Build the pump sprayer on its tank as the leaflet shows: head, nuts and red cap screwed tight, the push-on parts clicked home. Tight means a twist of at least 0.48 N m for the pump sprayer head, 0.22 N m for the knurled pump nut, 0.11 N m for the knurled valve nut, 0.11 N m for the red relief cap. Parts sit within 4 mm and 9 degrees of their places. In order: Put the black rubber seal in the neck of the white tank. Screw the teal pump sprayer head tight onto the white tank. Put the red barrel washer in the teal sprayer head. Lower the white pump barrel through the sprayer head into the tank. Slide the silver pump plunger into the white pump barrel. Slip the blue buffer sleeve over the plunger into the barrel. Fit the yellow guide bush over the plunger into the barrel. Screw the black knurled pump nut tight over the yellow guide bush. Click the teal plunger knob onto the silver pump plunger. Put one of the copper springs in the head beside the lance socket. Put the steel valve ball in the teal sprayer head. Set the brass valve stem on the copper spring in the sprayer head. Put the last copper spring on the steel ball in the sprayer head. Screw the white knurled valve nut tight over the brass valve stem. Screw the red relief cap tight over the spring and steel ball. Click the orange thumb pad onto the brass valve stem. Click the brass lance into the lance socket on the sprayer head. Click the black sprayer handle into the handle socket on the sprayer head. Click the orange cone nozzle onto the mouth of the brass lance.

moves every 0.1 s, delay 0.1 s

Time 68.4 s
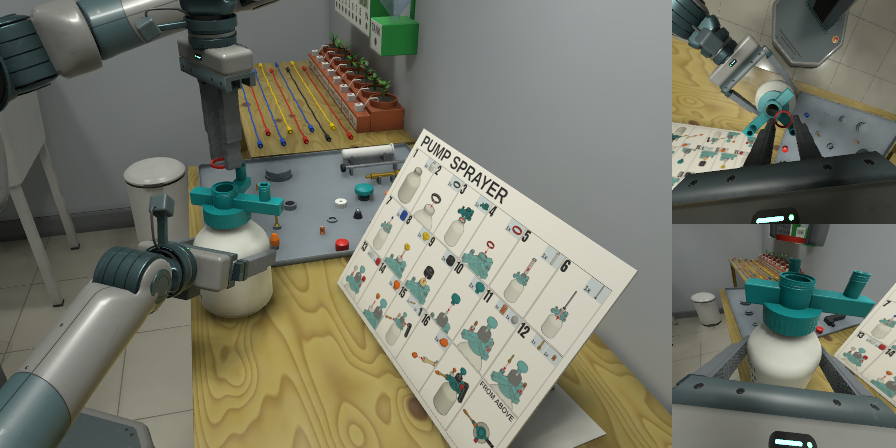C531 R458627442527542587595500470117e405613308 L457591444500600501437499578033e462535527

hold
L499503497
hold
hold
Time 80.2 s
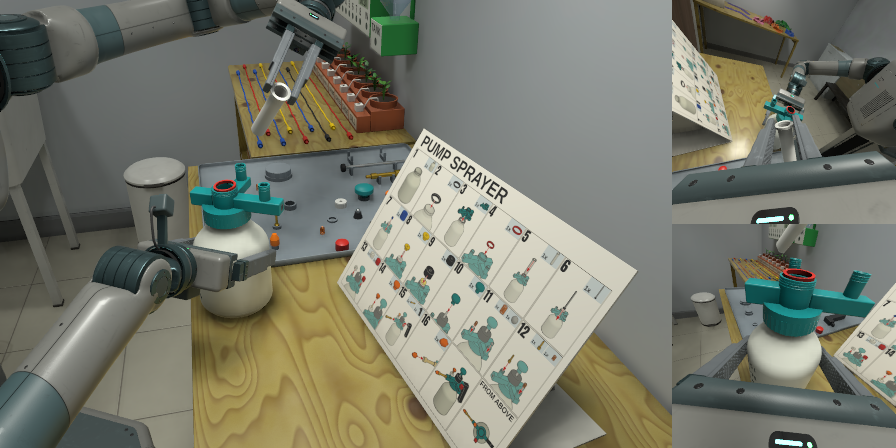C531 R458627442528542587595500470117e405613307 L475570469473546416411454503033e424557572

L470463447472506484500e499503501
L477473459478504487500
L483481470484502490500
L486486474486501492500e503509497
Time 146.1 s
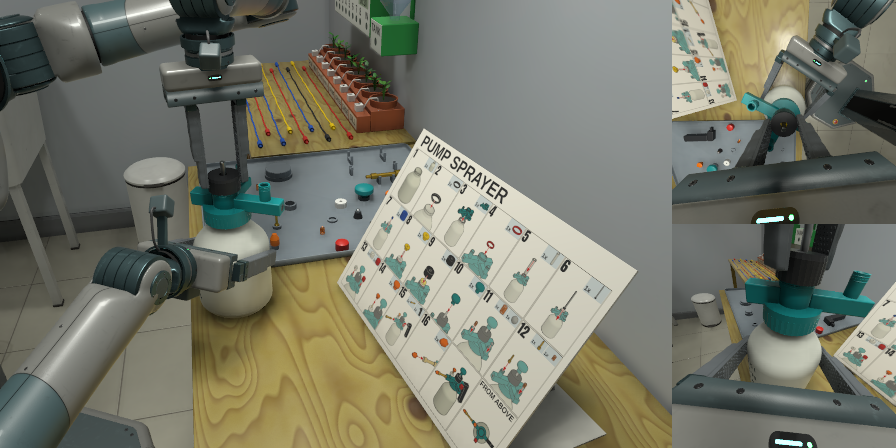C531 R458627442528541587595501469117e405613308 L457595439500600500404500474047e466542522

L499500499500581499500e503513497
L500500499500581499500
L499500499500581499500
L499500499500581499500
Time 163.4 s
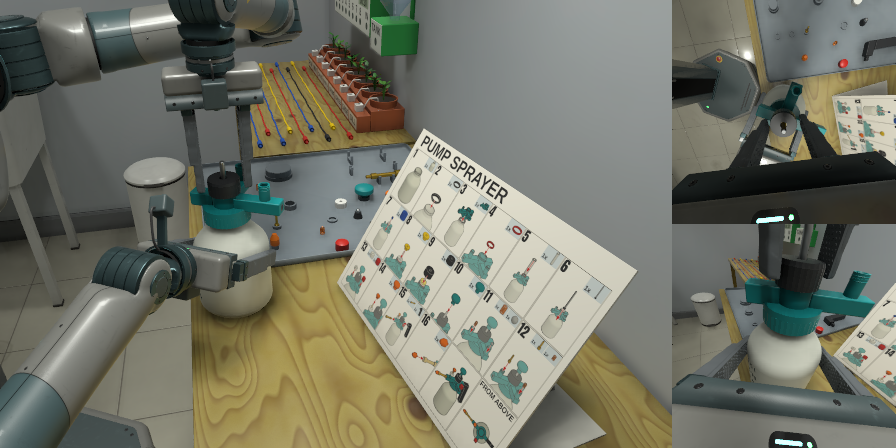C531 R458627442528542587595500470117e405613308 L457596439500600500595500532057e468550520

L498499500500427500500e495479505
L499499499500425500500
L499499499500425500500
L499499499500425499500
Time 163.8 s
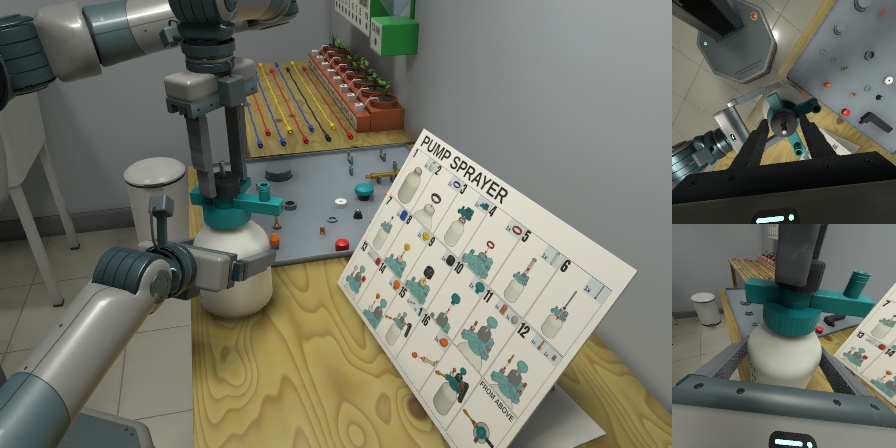C531 R458627442528542587595500469117e405613308 L457596439500600500546500589057e466543522

L499499500500425499500
L499499500500424500500e496486502
L499499500500425500500
L499498500500431500500
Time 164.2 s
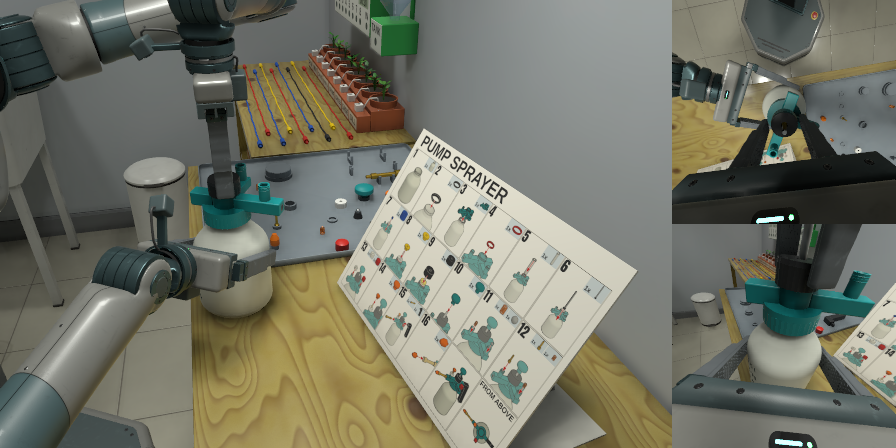C531 R458627442528542587595500470117e405613308 L457596439500600500469500595057e466539522

L498499500500440500500
L498499500500459500500
L498499499500476500485
hold
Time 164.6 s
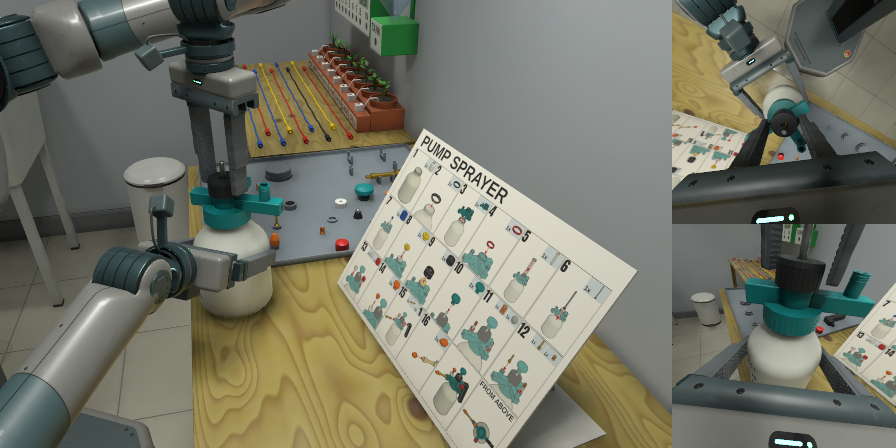C531 R458627442528542587595500470117e405613308 L457596439500600500420500561057e464535523

hold
hold
L499499500500503500500
L499499500500517500500
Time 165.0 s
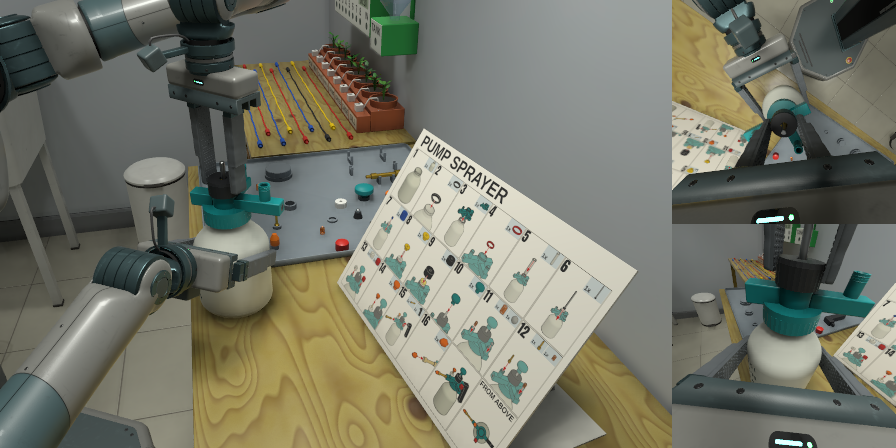C531 R458627442527542587595500470117e405613308 L457596439500600500417500556047e464535523

L499499500500533500500
L499499499500552500500e503508498
L499499499500564500500
L499499499500567500500
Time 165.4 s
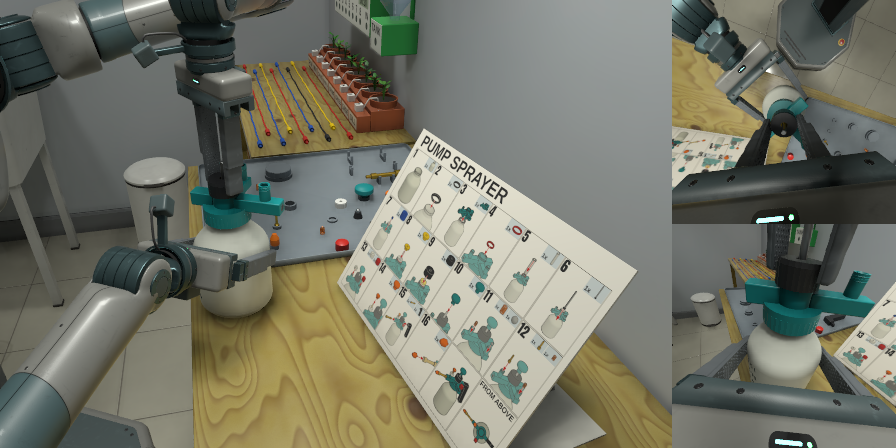C531 R458627442528542587595501469117e405613308 L457596439500600500441500581047e465537523

L499499499500561499500
L499499500500543499500
hold
hold
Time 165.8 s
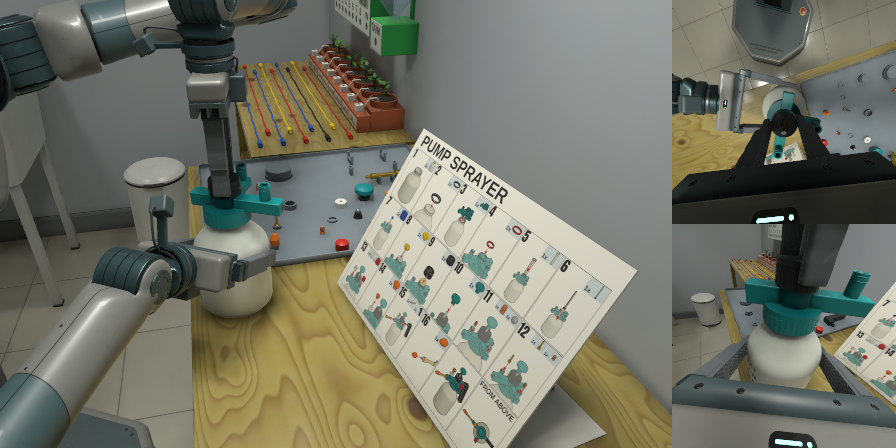C531 R458627442528542587595501469117e405613308 L457596439500600500497500600047e466540522

L499499499500504500500
hold
hold
hold
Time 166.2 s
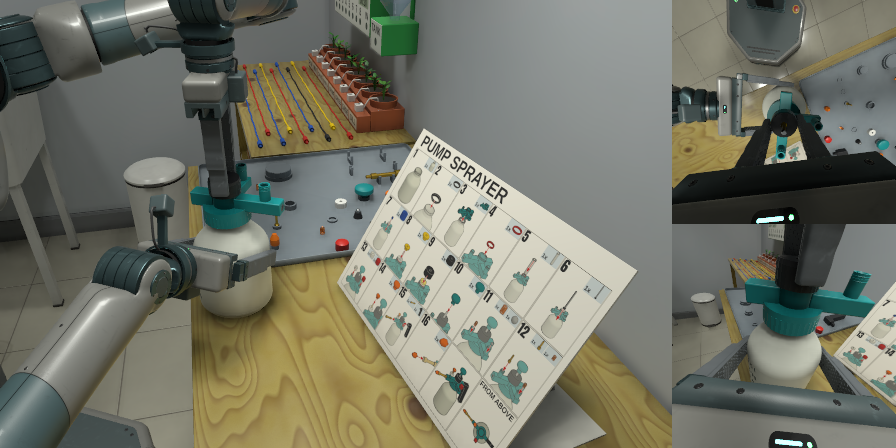C531 R458627442528542587595501469117e405613308 L457596439500600500503500600047e466540522

L499499500500508500492
L499499500500517500500
L499499500500524500500e501504499
L499499499500526500500
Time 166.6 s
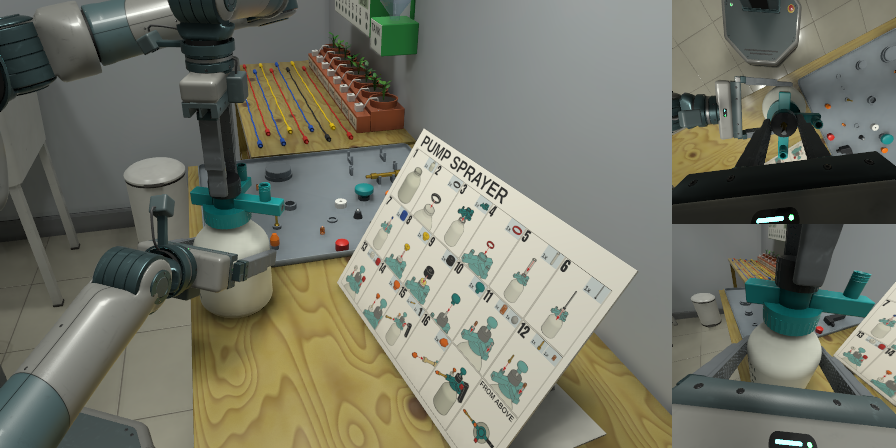C531 R458627442528542587595501469117e405613308 L457596439500600500512500599047e466541522

L499499499500525500500
L499499499500522500500
L499499499500520500500
L499499500500518500500
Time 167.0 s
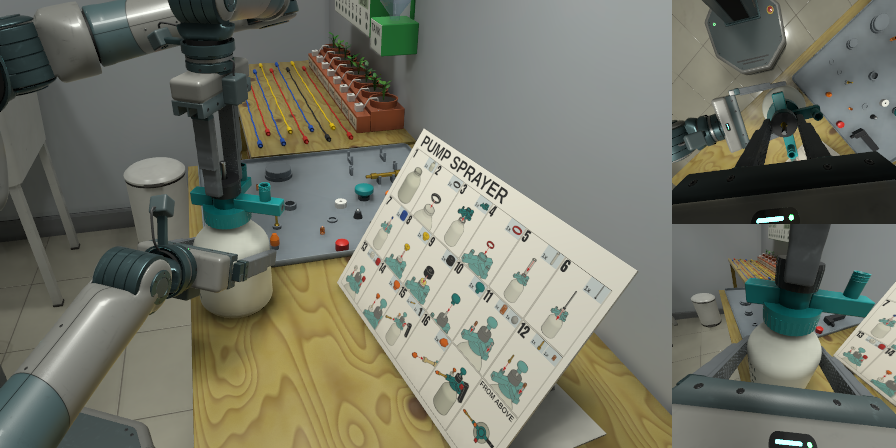C531 R458627442528542587595501469117e405613308 L457596439500600500537500593047e466542522

L499499500500517500500
L499499500500517500500
L499499500500517500500e500500499
L499499499500517500500
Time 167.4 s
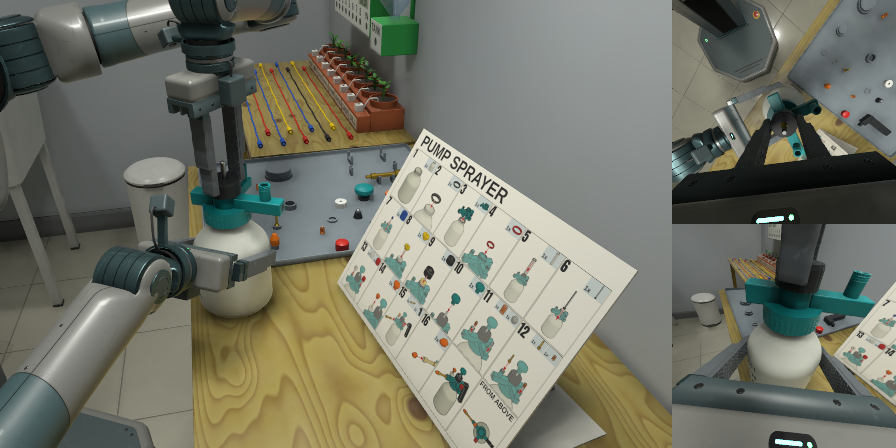C531 R458627442528542587595501469117e405613308 L457596439500600500554500584047e467543522

L499499499500516500500
L499499499500516499500
L499499499500513499500
L499499499500510499500
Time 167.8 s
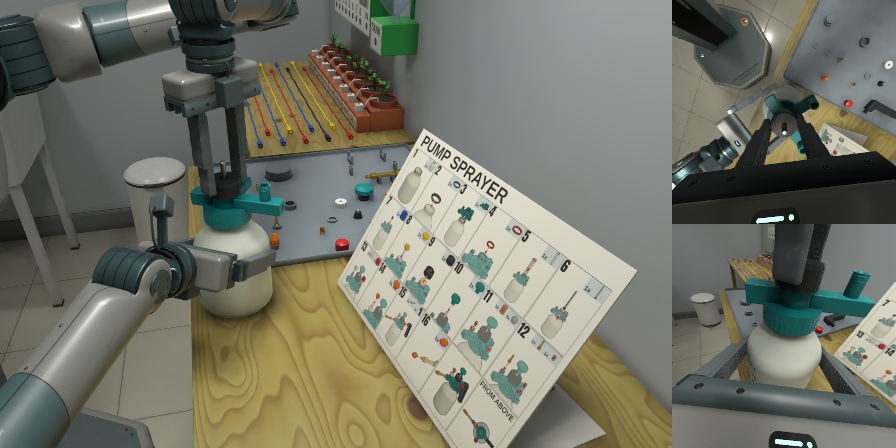C531 R458627442528542587595501469117e405613308 L457596439500600500567500574047e467543522

R499499500500500500500 L499499500500497500500
hold
hold
hold
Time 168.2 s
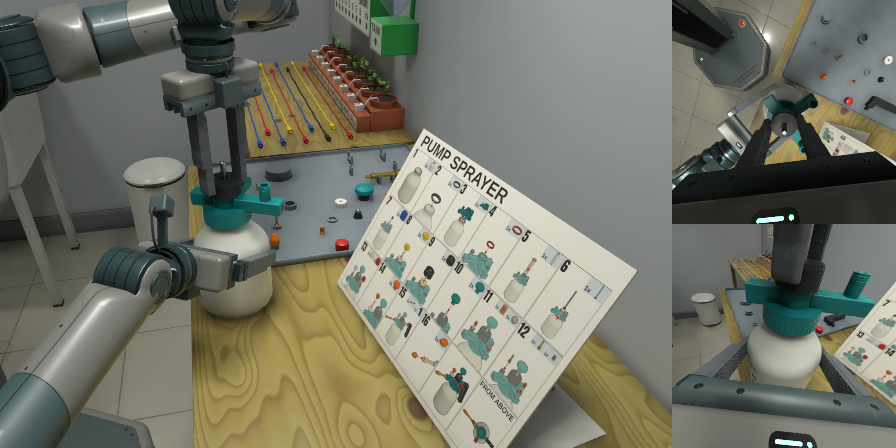C531 R458627442527542587595501470117e405613308 L457596439500600500568500574047e467543522

hold
L499499499500506500500
L499499499500512500500
L498499499500517500500
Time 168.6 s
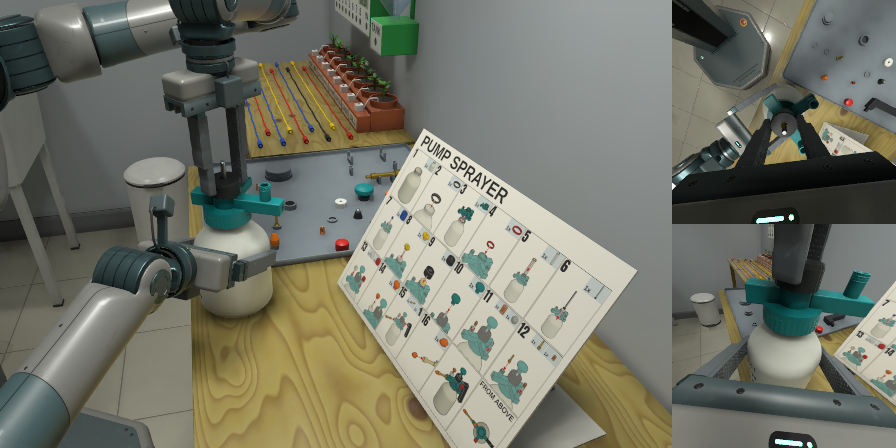C531 R458627442528542586595501469117e405613308 L457596439500600500568500573047e467543522

L498499499500518500500
L498499500500514500500
hold
hold
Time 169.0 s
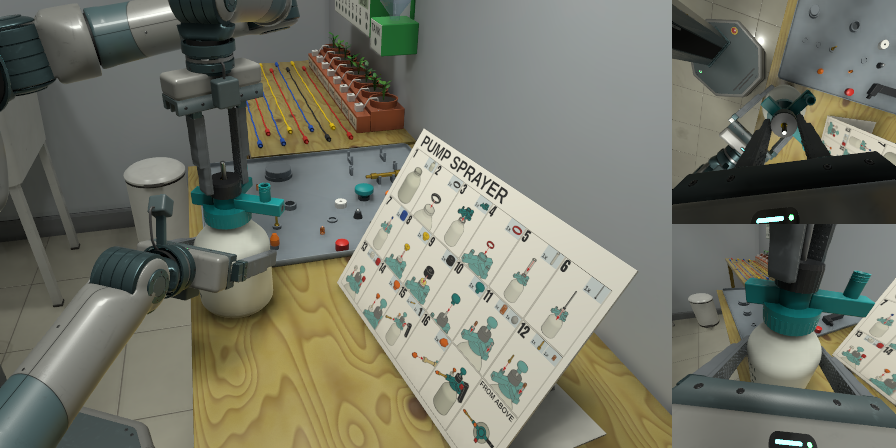C531 R458627442529541586595501468117e404614308 L457596439500600500579500562047e467544521

hold
hold
L499499499
L499499499500502500514
L499499499500502500510
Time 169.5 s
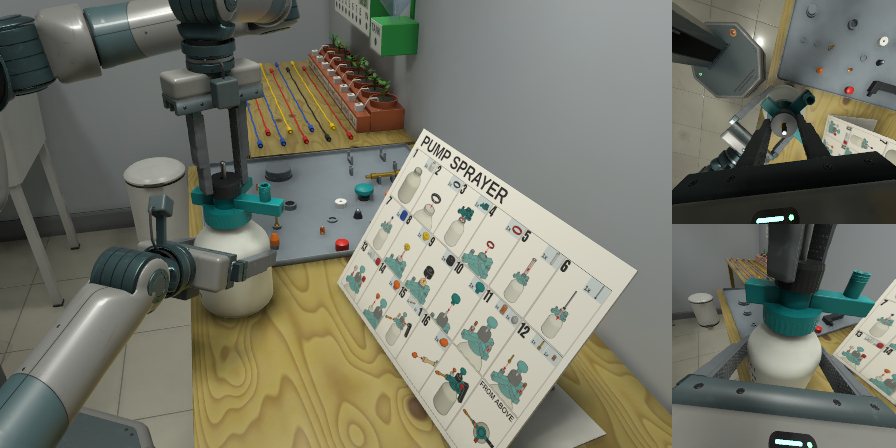C531 R458627442529542586595500468117e405614308 L457596439500600500580500560047e467545521

hold
hold
hold
hold
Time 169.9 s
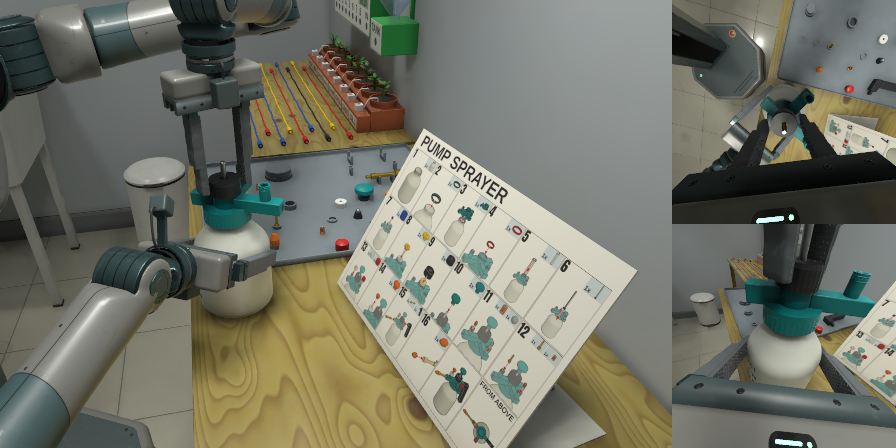C531 R458627442528542586595500469117e405613308 L457596439500600500581500559057e467545521

L498488500
L499477501500499500500
L503462506500497500500
L508456514500493500500e488468513
L519467530500487500500e480473530
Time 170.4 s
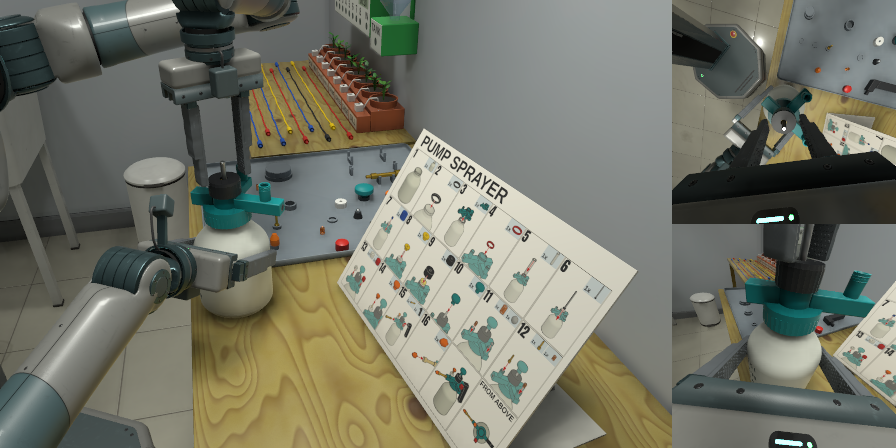C531 R458627442528542586595500469117e405614308 L457591439500600500580500560057e467542521

L529483546500480499500e474486544
L536501558500475500500e471504553
L540512564500472500500
L540518565501472500500
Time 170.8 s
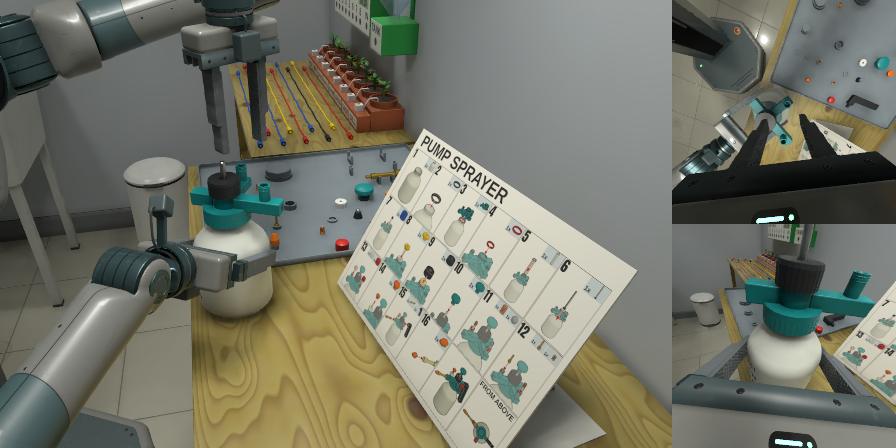C531 R458627442528542586595500469117e405614308 L465584450500600500569500572057e460536533

L540521565501472499500
L540522564501472499500
L540522564501472499500
L540522564501472499500e474516531
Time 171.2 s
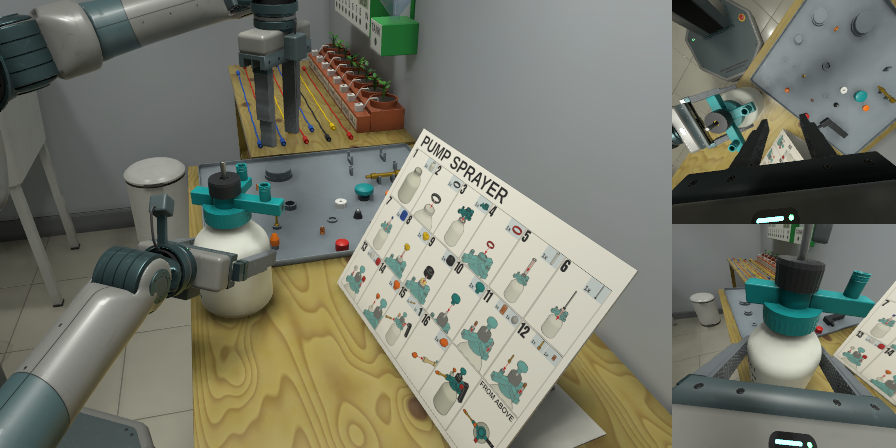C531 R458627442528542586595500469117e405613308 L478590470499600500545501589057e451543548

L540522564501472499500e475514528
L541522564501472499500e478511523
L540523564501472499500
L540524564501472499500
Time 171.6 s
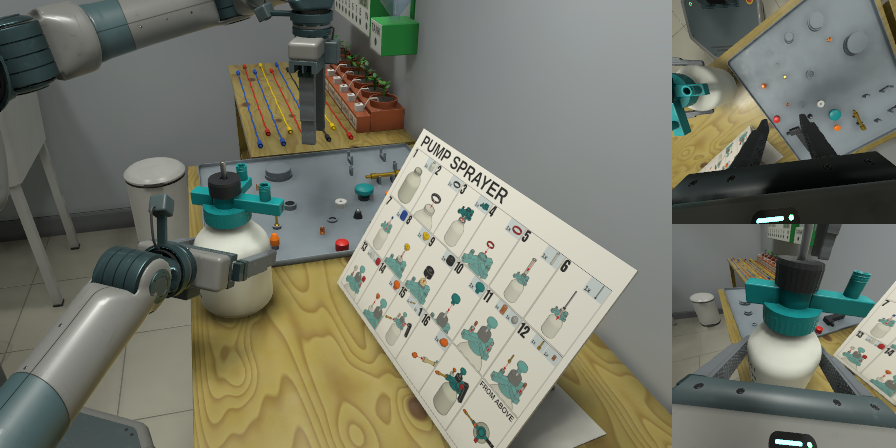C531 R458627442528542586595500469117e405613308 L490597490499600500516500599057e442548557

L539526562501473499500
L537530558501475499500
L534535554501477499500
L530542547501479499500
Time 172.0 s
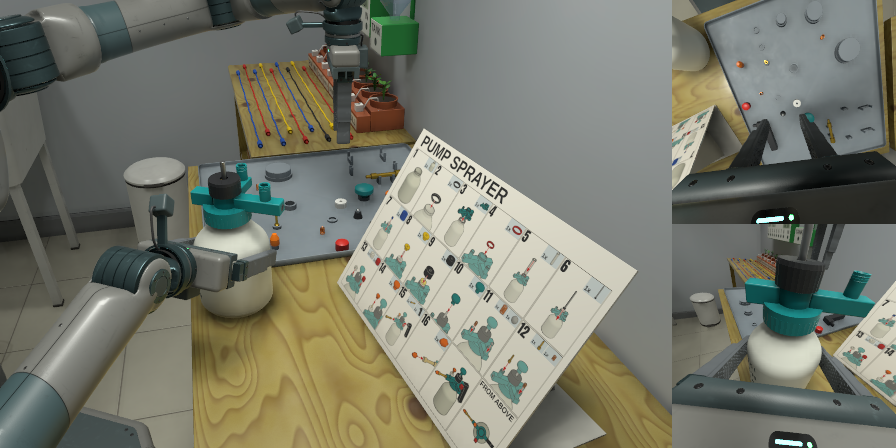C531 R458627442528542586595500469117e405614308 L503605509499600500488500599057e438551562

L525548540501482499500
L519553530501487498500
L514555521501491498500
L508548512
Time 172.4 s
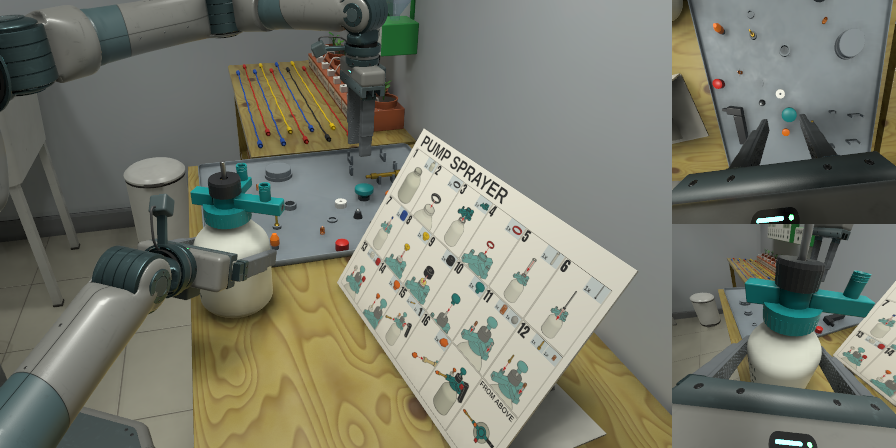C531 R458627442528542586595500469117e405614308 L511619522499600500468500595057e437556563

L504538505500497499500
L501523501
L500512500
hold
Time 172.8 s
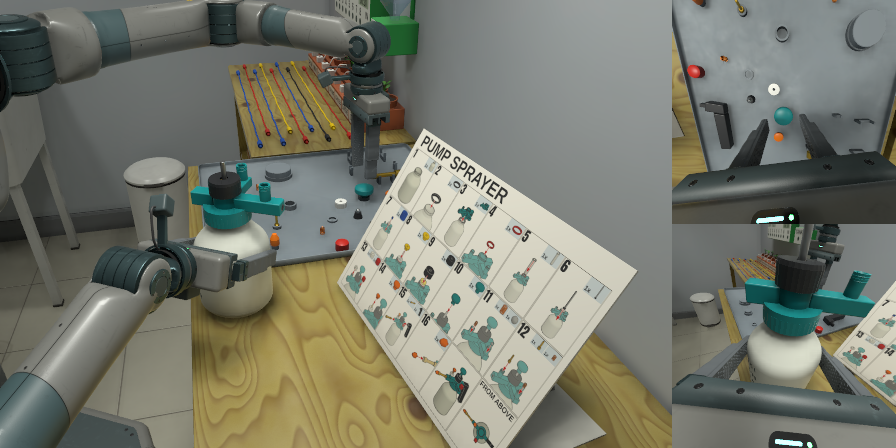C531 R458627442528542586595500469117e405614308 L514633525499600500463500593057e437560563

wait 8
L499498499
hold
hold
L499504499
L499511498
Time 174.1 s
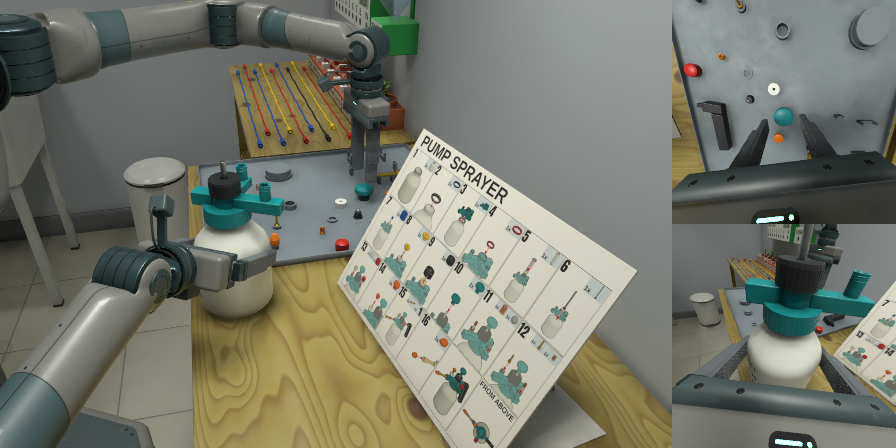C531 R458627442528542586595500469117e405614308 L514634525500600500463500593057e437560563

L499518498
L499521499
L499520500
L499518500
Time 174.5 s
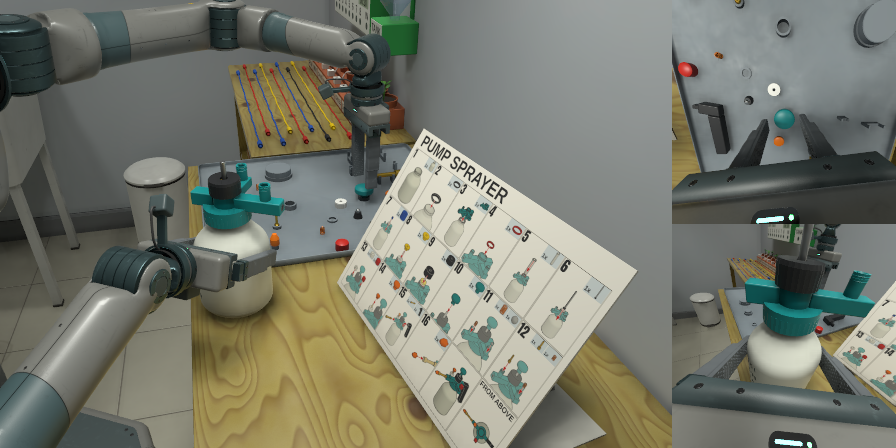C531 R458627442528542586595500469117e405614308 L514638525500600500463500593057e438562562

L499512499
L498507499
hold
hold
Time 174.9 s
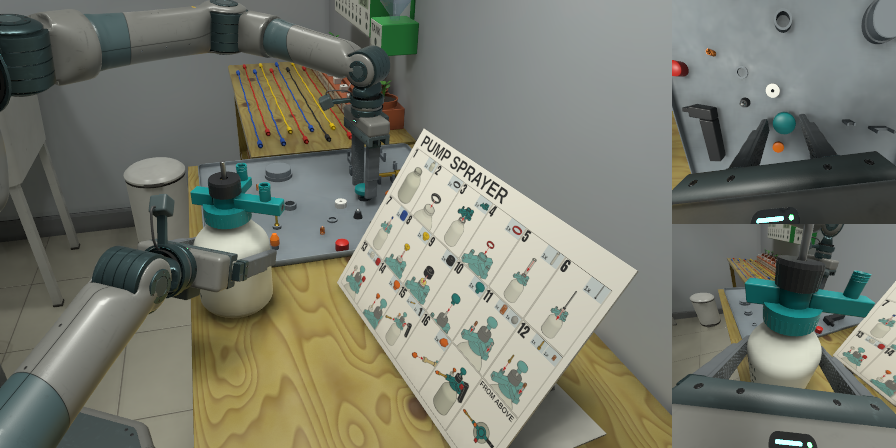C531 R458627442528542586595500469117e405614308 L514643525500600500463500593057e438563562

hold
L499498500500500499460
L499498500500500499460
L499498500500500500460
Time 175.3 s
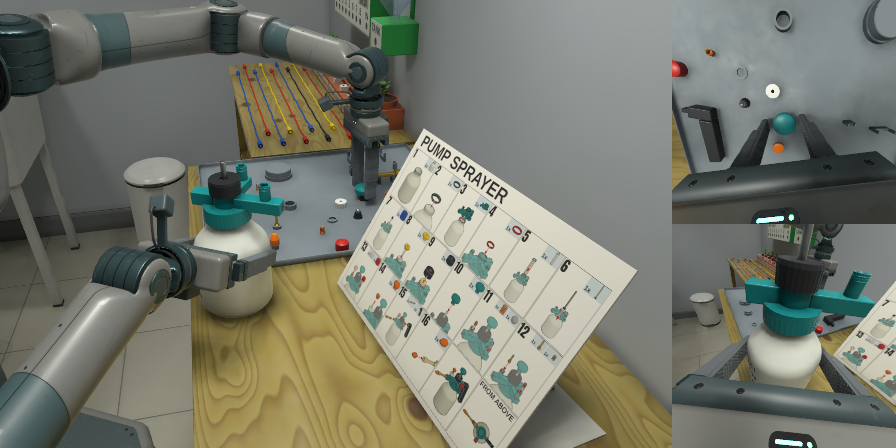C531 R458627442528542586595500469117e405614308 L514644525500600500463500593042e438564562

L499499499500500500490
L499499499500500500490
L499499499500500500490
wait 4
L498488499500501500500
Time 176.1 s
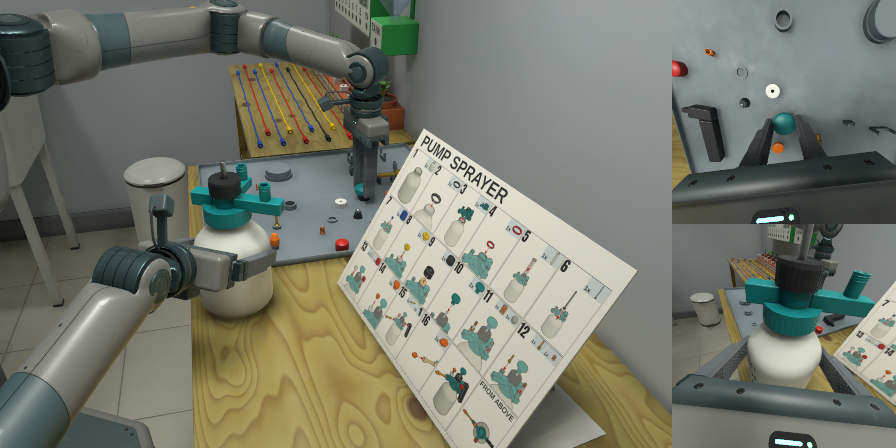C531 R458627442528542586595500469117e405614308 L514644525500600500463500593040e438564562

L496477496500502500500
L490463485500506500500e500487501
L482455472500510500500
L473451460500515500500
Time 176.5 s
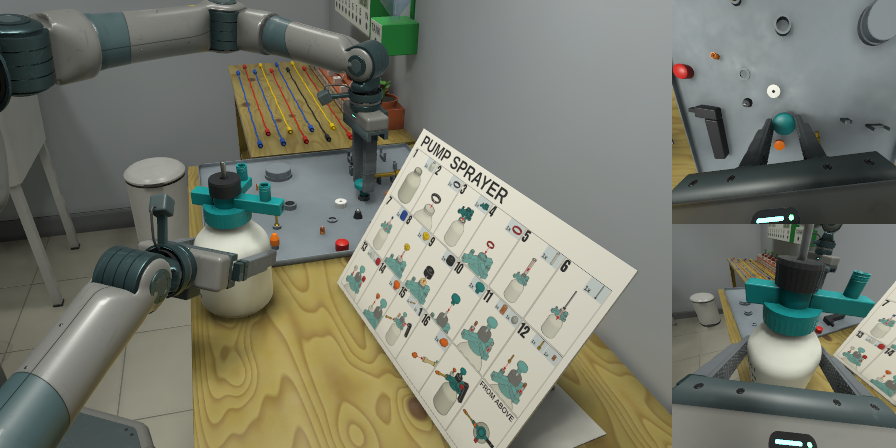C531 R458627442528542586595500469117e405614308 L513639524500600500465500594040e437562563

L467452451500518500500
L464454446500521500500
L462455444500522501500
L461456442500523501500
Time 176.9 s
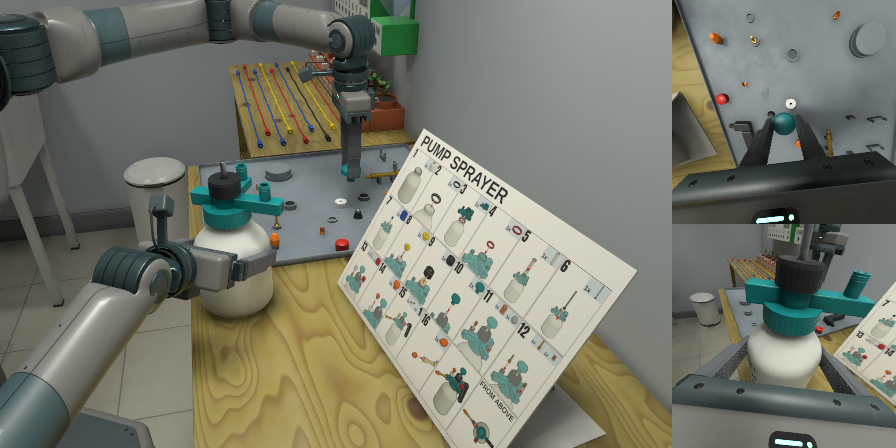C531 R458627442528542586595500469117e405613308 L505625511501600500481500598040e436558563

L461457442500523501500e517484484
L461458441500523501500
L460458441500522501500
L460458441500522501500
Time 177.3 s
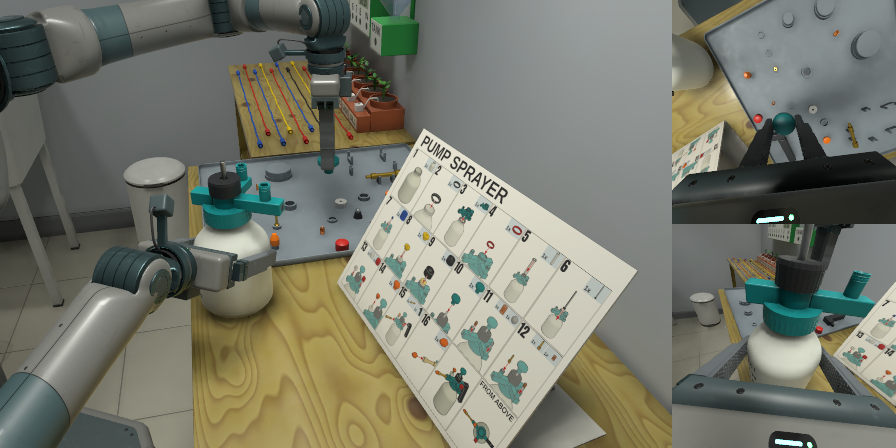C531 R458627442528542586595500469117e405614308 L493612494501600500505500600040e440554560

L460458441500523501500
L460458441500523501500
L460458441500523501500
L460458441500523501500e530474459
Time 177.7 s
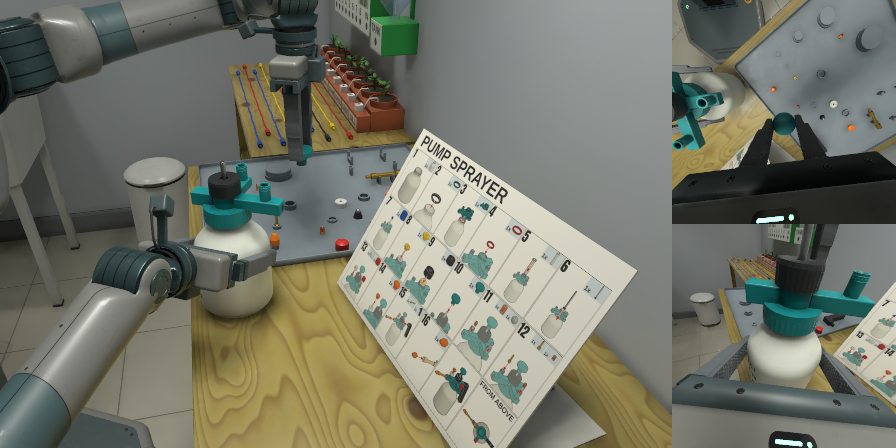C531 R458627442528542587595500469117e405614308 L482599476501600500528499596040e448548552

L461458441500522501500e530472455
L461460442500522501500e528469452
L461462442500522501500
L462466445500522500500
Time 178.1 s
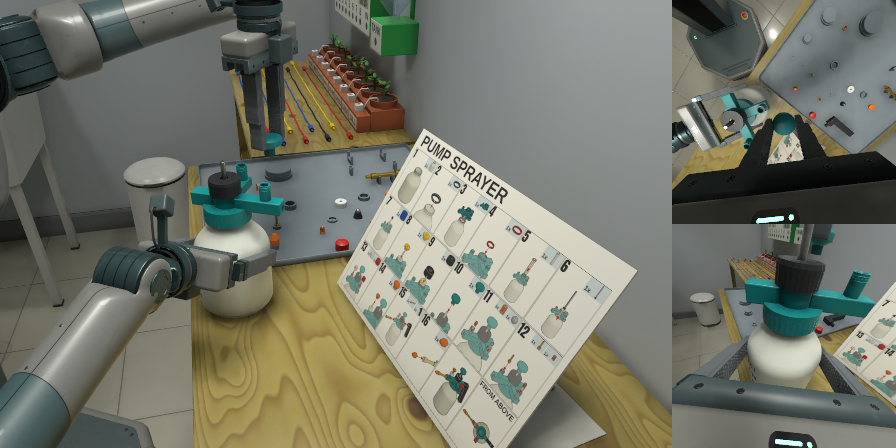C531 R458627442528542587595500469117e405614308 L470587459500600501550499587040e456540539

L465472448500520500500
L472485459500516500500
L480497471500511501500
L488503484
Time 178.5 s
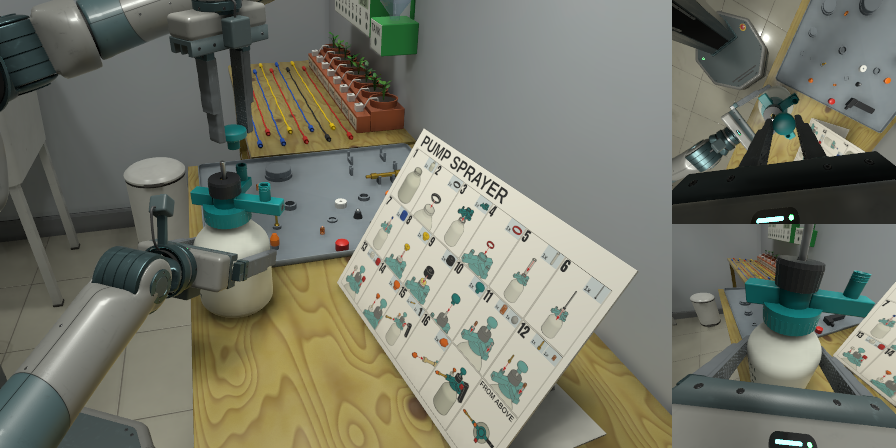C531 R458627442528542587595500469117e405614308 L460578443501600501567499574040e463532524

hold
hold
hold
hold
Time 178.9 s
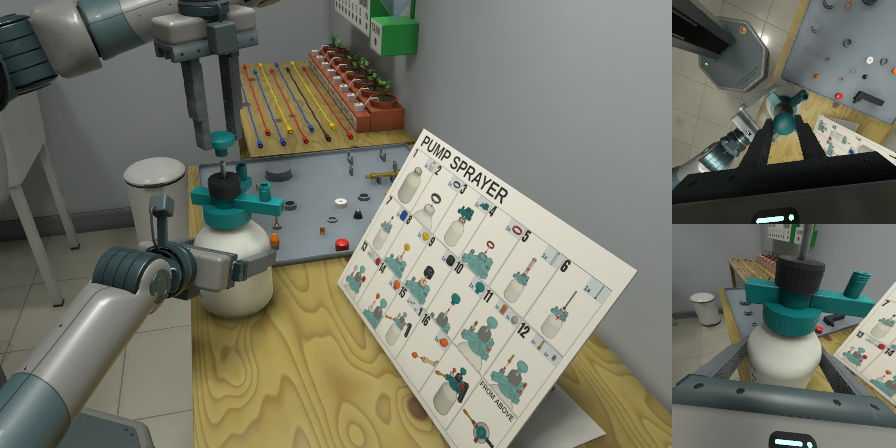C531 R458627442528542587595500469117e405614308 L457579439500600501571500570040e465532520

hold
hold
L499500500
hold
hold
hold
hold
L498499500
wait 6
L499500499
L499502499
L499503499
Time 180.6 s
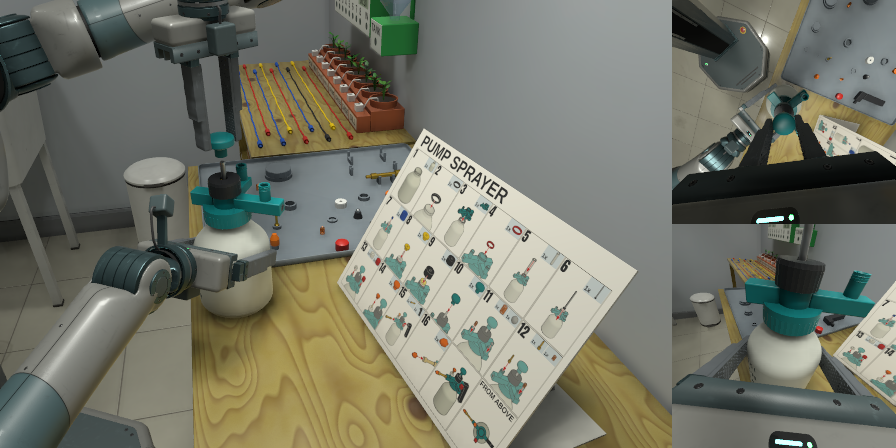C531 R458627442528542587595500469117e405614308 L457579439500600501571500570040e465532520

L498504499
L498504500
L498504500
L499504500
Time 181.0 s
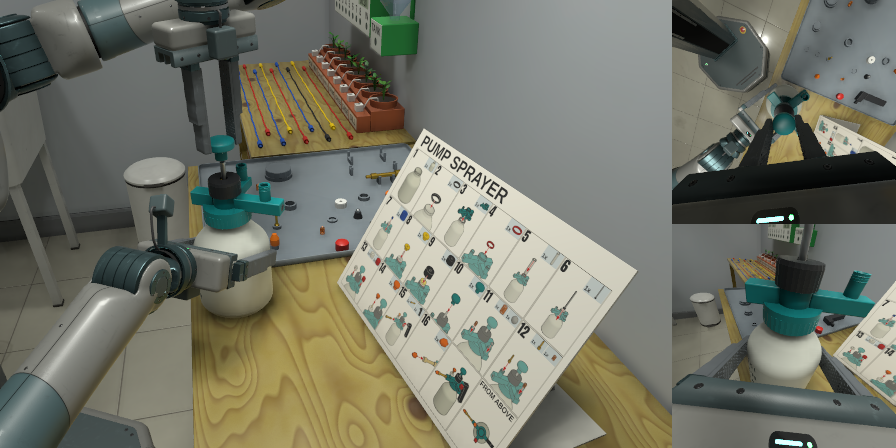C531 R458627442528542587595500469117e405614308 L457581439500600501571500570040e465533520

L499503499
L499503499
L499503499
L499504500
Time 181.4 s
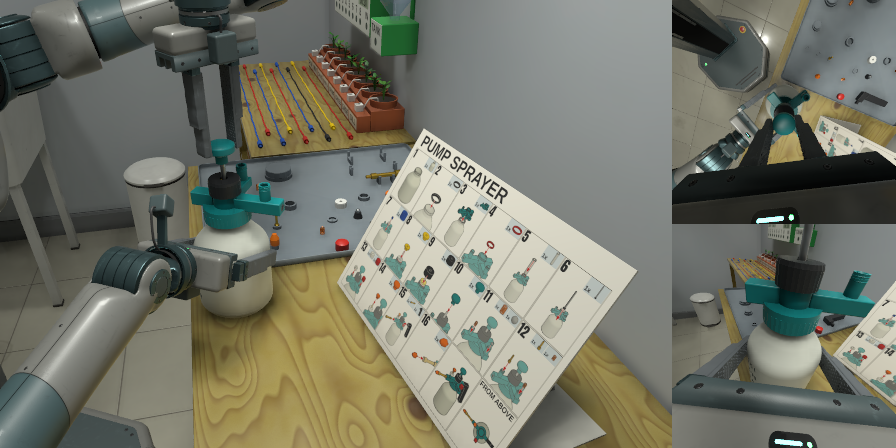C531 R458627442528542587595500469117e405614308 L457582439500600501571500570040e465534520

L499504500
L498504500e500501502
L498503500
L498503499
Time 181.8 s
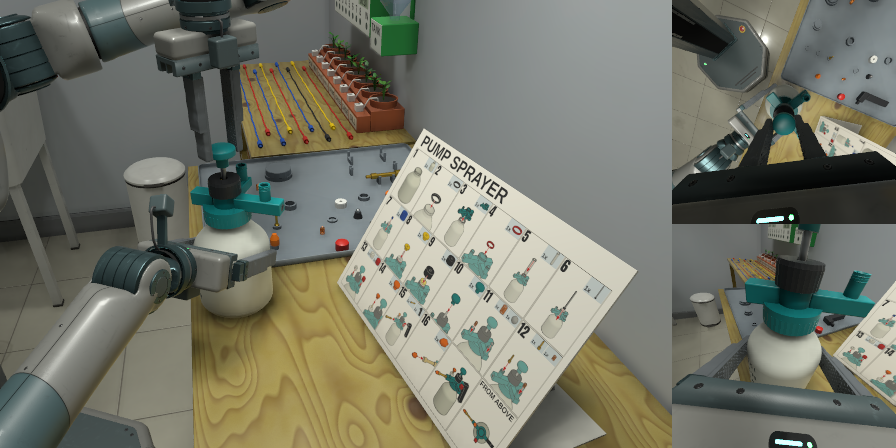C531 R458627442528542586595500469117e405614308 L457584439500600501571500570040e465535521

hold
L499502499
L499502500
L499503500
hold
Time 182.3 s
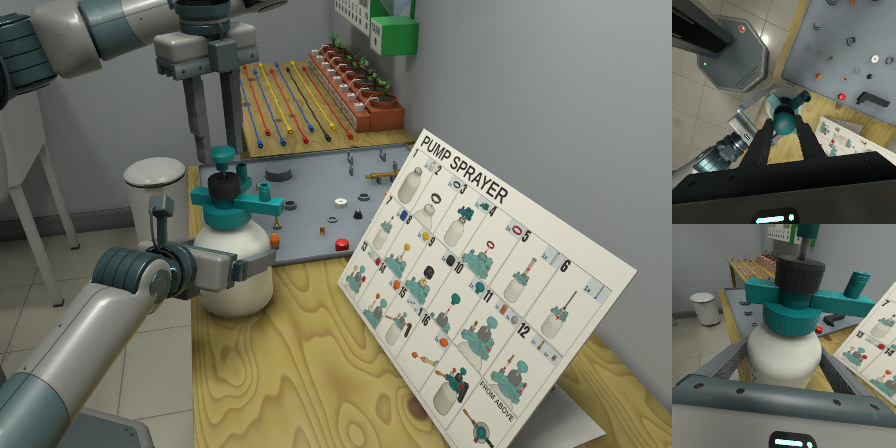C531 R458627442528542587595500469117e405613308 L457584439500600501571500570040e465534521

L499504499
L499504499
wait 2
L499503500
L499502500500500500514
hold
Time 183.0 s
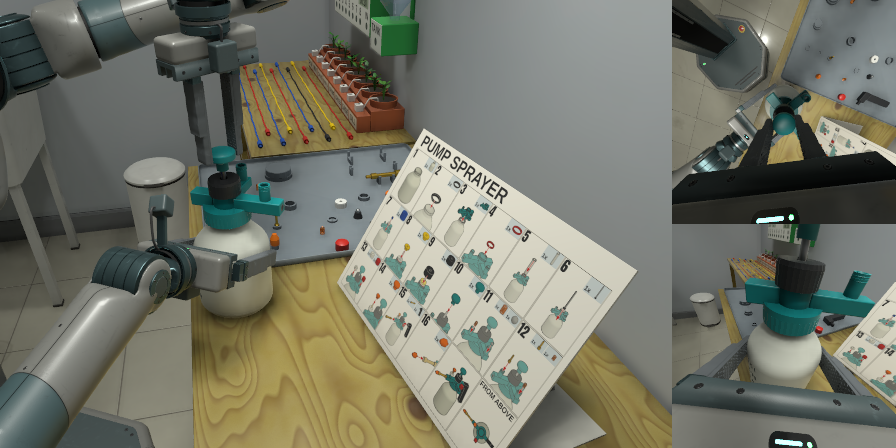C531 R458627442528542587595500469117e405613308 L457585439500600501571499570040e465535521

L499500499
hold
hold
hold
